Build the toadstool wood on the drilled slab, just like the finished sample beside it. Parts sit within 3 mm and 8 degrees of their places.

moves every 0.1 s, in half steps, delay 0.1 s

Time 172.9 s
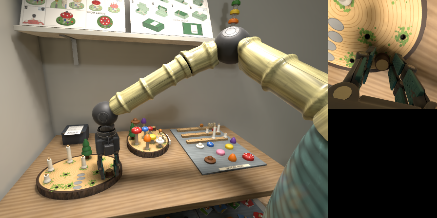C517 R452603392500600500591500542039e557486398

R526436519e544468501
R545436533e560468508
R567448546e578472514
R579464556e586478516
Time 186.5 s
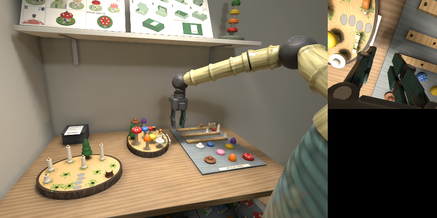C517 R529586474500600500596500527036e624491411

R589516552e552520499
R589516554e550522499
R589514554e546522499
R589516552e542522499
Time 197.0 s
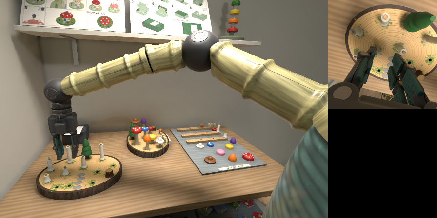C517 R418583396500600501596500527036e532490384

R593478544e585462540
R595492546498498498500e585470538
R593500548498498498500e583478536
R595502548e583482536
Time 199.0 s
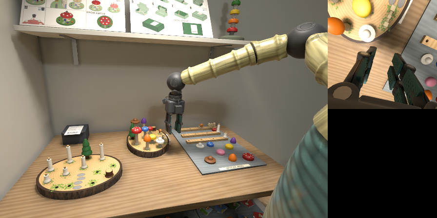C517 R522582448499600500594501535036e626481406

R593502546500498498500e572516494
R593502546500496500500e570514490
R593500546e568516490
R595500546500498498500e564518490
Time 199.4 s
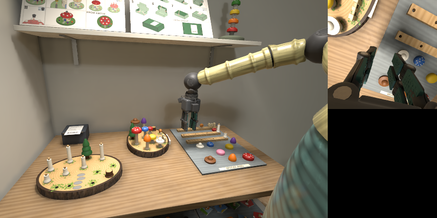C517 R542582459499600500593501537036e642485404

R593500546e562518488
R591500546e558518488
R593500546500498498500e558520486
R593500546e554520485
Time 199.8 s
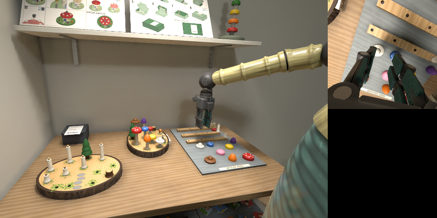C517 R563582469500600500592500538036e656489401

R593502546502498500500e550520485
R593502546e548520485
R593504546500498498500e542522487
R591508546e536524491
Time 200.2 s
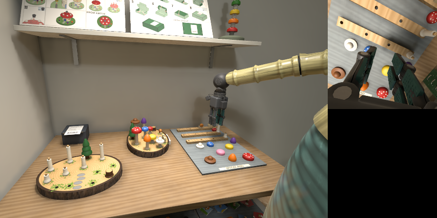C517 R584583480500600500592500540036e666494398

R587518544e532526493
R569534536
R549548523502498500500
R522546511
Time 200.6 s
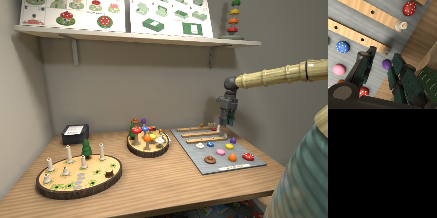C517 R600590488500600500591500541036e672500397

R504536502
R498518498
hold
hold
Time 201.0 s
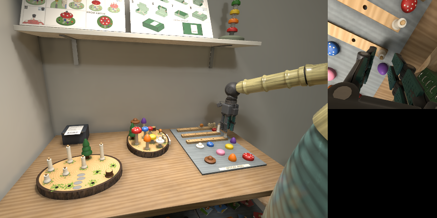C517 R600596488500600500591500541036e672501398

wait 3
R498498500
R496498498
R496498498
hold
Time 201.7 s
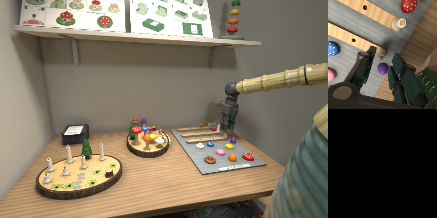C517 R600595488500600500591500541036e672501398

hold
hold
R500510500
R500522500e498512506
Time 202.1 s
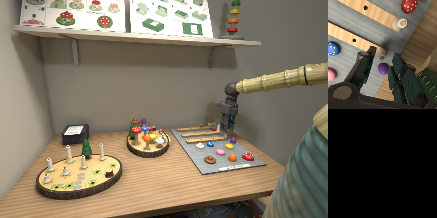C517 R600596488500600500591500541036e671501398

R500530498e498516508
R500532498e498516508
R498526498
R498516498500500500500
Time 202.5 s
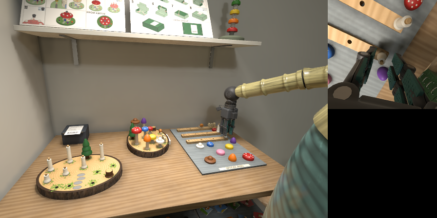C517 R600603488500600500591500541036e671504399

hold
hold
hold
R498500500500500500464
hold
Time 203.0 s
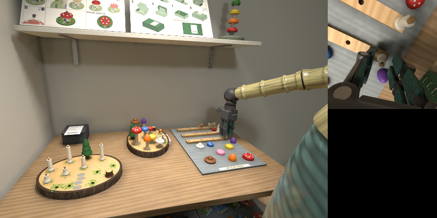C517 R600604488500600500591500541036e671505400

hold
R500498498
hold
hold
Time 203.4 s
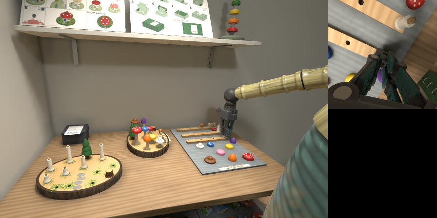C517 R600604488500600500591500541010e671505400

R498488498
R498472498
R498448498
R496426498e506478488
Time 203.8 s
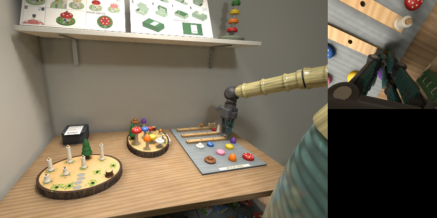C517 R600598488500600500591500541010e671502399

R474424485e500474490
R443442469500498498500e484470498
R419462456500496498500e472468503
R407480450e466472507
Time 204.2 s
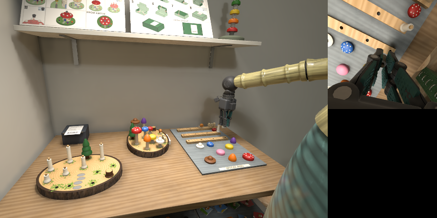C517 R589585482501600501591499542010e669496397

R407494446498496500500e462478511
R407502446498496502500e460482513
R405504448500496502500e456484515
R405504448500496502500e454484515
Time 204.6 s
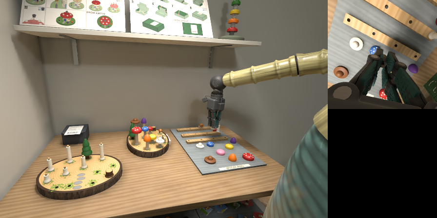C517 R569585471501600500590499544010e660491400

R405504446500496500500e448482515
R407504448498494500500e444484517
R407502448498494502500e442484514
R405504448500494502500e442484512
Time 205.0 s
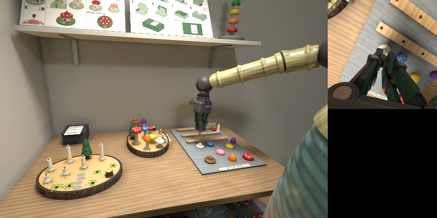C517 R549586459501600500588500548010e647487404

R405504446e438486512
R407504448500496500500e432488512
R407504448500494500500e430490512
R405504448500494502500e428490510
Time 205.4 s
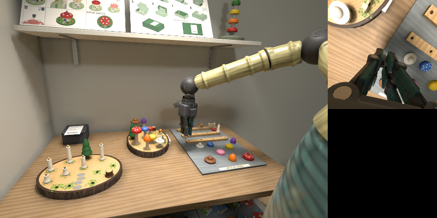C517 R528587447501600500586499551010e631484406

R405504446500494502500e424490508
R407504446498494500500e424494506
R407504448500494500500e422496504
R407504450500494502500e422496502
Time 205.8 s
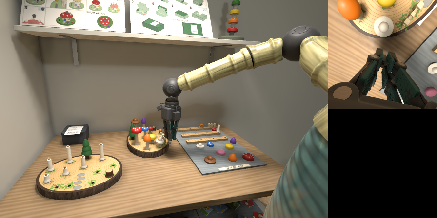C517 R508588436501600500583499555010e614483408

R407504448500494502500e420498500
R407504446500494500500e418500498
R407504448500496500500e418502496
R407504448500496502500e416502492
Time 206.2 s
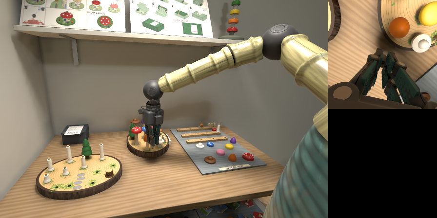C517 R487589424501600500581499558010e595482407

R409506448500494502500e416506490
R407504448e416508488
R407504448500496500500e414510484
R407504448500496500500e414512482
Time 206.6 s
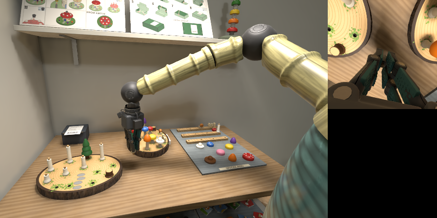C517 R467590413501600500579499561010e576484404

R407506448500496502500e416514480
R407506448500496502500e417514476
R413508450500496502500e421518474
R421512454e429520476
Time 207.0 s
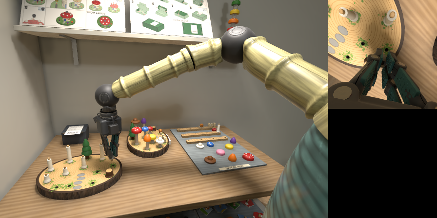C517 R447592401501600500577500564010e557487399

R443520467e444520483
R472526485e470518493
R492524496e490514502
Re498506502
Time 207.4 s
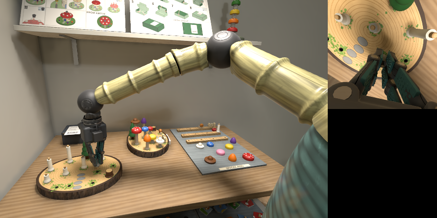C517 R438597397500600500577500564010e549492396

R502500500500498500500
hold
hold
R500506498
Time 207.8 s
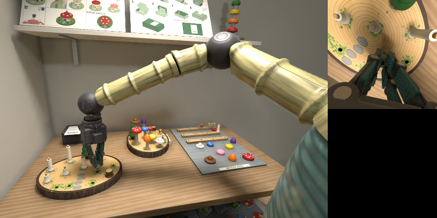C517 R439597397500600500576500565010e549491396

R500512498
R502514498
R502514500
R500518500
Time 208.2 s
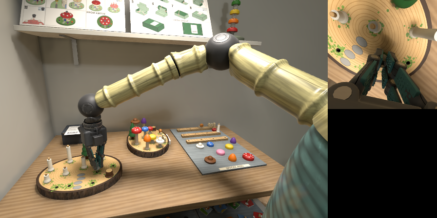C517 R439600396500600500576500564010e548493397

R500522500
R500514498
R500504498
hold
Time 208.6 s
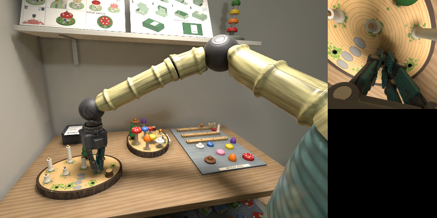C517 R439602396500600500577500564010e547493397

hold
R500504500500500500526
hold
hold
hold
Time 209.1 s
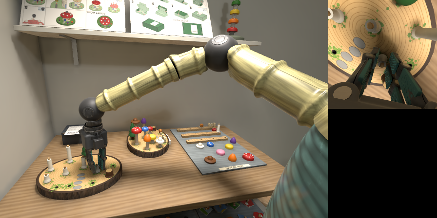C517 R439603396500600500577500564036e547494397

R500488498e504498502
R500470498e508490500
R502450502e512476496
R504430504e518464492
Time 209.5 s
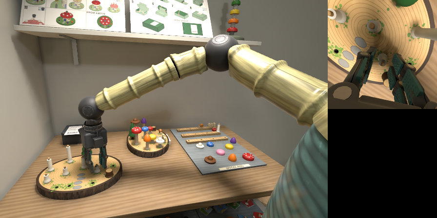C517 R439599396500600500576500564036e549491397

R520422515e534462499
R547432531e558464509
R571450550e574468518
R581470558e579480524
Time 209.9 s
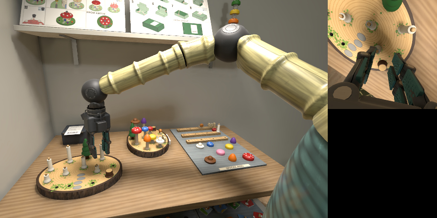C517 R446583401500600500577500564036e561483398

R582486560e581490526
R585496558e579496524
R585498558e577498522
R586498560e578498520
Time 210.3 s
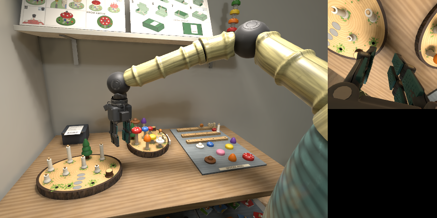C517 R464581414500600500576501564036e579481404

R586500560e578500516
R584500560e576504514
R584502560e576506512
R586500560e574506510
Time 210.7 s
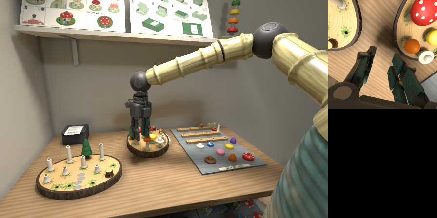C517 R483581428499600500576501564036e597482407

R584500560e574508508
R584500560e572508506
R584500560e570510504
R585500558e568510502
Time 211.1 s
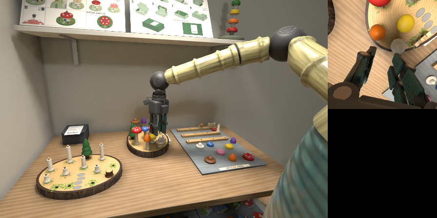C517 R502581441500600499576501564036e613484409

R587500558e568510500
R584500560e564512500
R584500560e558516499
R584500560e558516497
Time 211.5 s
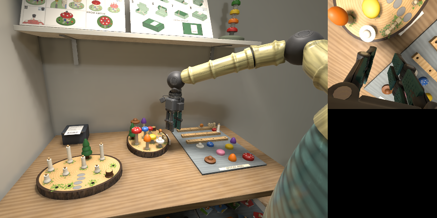C517 R521581455499600499576501564036e628487408

R584500560e556516495
R585500558e554518495
R584500560e550518495
R584500560e546516493
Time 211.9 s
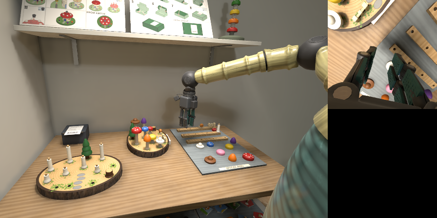C517 R540581468500600499576501564036e640491408

R584500560502500498500e544516493
R587500558e542518493
R585498558e538518495
R584500560e534518495
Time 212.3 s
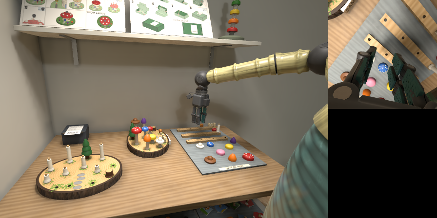C517 R559581481500600500576500564036e649496406

R582500560e526516497
R585500558e524518497
R585502558e522520499
R585506558e518522500
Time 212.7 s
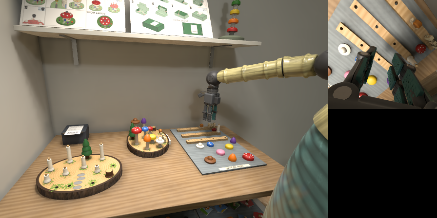C517 R578581495500600500576500565036e655500406

R577514554e512522502
R565522546e508524504
R543530531
R520534515
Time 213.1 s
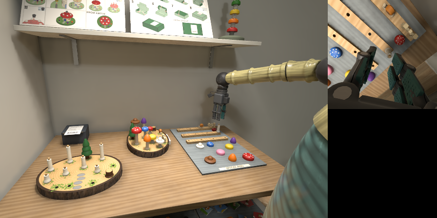C517 R594585506500600499577500564036e657505407

R502526502
hold
hold
hold
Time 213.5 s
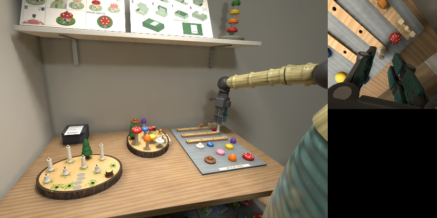C517 R595590507500600500576500564036e657506407

hold
R498518500
R498536500
R498548500
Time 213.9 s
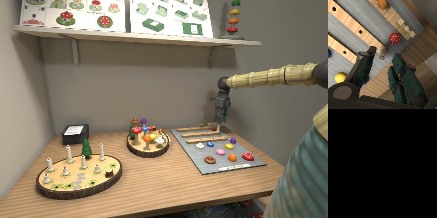C517 R595593507500600500576500564036e656508408

R498550500e500526508
R500542498
R500528498
R498514498
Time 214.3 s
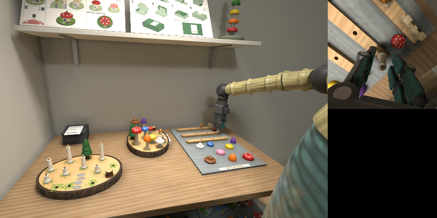C517 R595603507500600500576500564036e656512409

hold
hold
hold
R500498500500500500464
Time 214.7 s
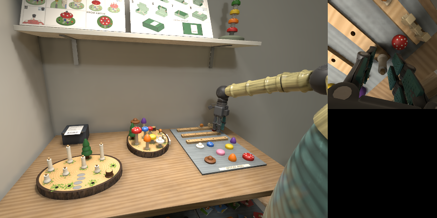C517 R595604507500600500576500564036e656512409

hold
hold
hold
R500496498
R500480498
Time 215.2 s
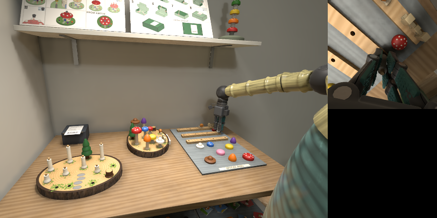C517 R595604507500600500576500564012e656512409

R498462498
R494438496
R488420494e504470488
R474408483e502464488
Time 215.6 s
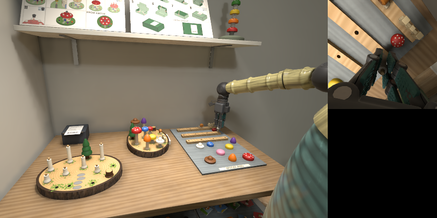C517 R595594507500600500576500564012e657507407

R461412471e498460488
R441430458
R425452448
R415474444e482474498
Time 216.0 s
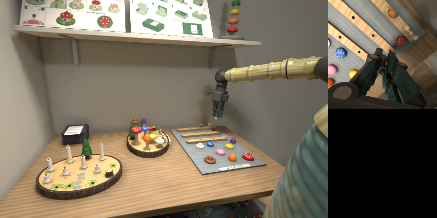C517 R584577500500600501576499564012e655498405

R413490442e478482501
R414502440e474484503
R412504440e472484503
R412504438e468484505
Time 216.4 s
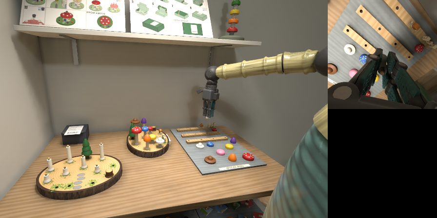C517 R566576487501600500577499564012e650494405

R412506438e464484505
R412506440e460486507
R413506442e456486507
R414506440e452484507
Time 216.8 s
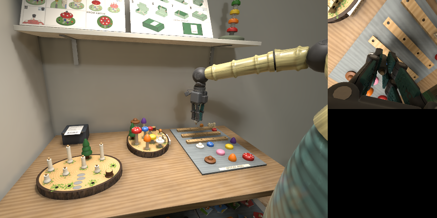C517 R546577474501600500576499564012e640490407

R412506440e450486507
R412504440e448488507
R414506440e444486505
R414506440e440486504
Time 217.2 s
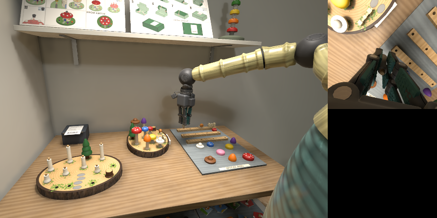C517 R527578460501600500576499564012e628487408

R414506440e436490504
R414506440e436490502
R414506440e434492500
R414504440e432492498
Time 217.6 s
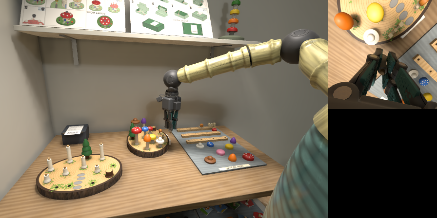C517 R508580447501600500576499564012e613484409

R414506440e428494498
R414506440e428494496
R412506440e424496494
R414506440e424498490
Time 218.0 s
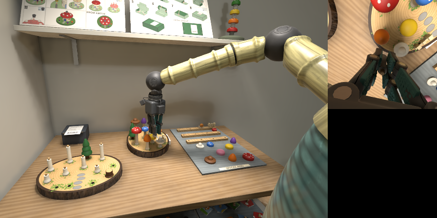C517 R489581434501600500577499564012e596483408

R414506440e424500488
R414508440e422502488
R414510440e420504486
R416518440e420510484
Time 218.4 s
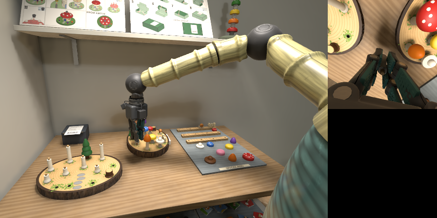C517 R470583421501600500577499564012e578483405

R419528444e422516484
R433540454e432522488
R449550465e446526493
R472548481e468526499
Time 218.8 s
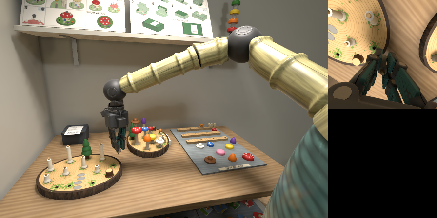C517 R454590410501600500576499564012e563488402

R492536494
R500518498
hold
hold
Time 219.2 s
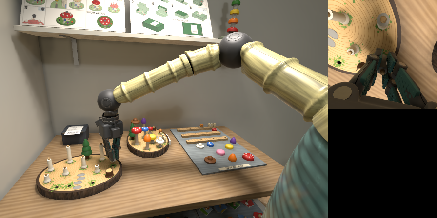C517 R451597408500600500576500564012e561490402

hold
R500500500
hold
R500500500
R502500500
hold
R500500500
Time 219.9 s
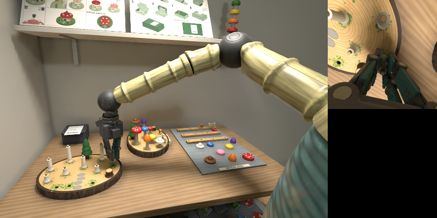C517 R452597408500600500576500564012e561490402

hold
hold
R500506498
R500510498
